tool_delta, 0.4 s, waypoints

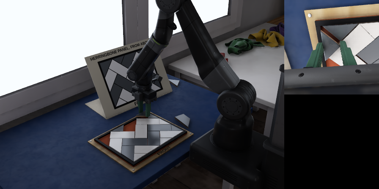R -3 857 1425, 0 100 0, 70 0 -71, 34. Base. Camera 903, -1 47 88, 100 1 0

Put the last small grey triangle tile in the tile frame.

R501499500500500500495 B500500500
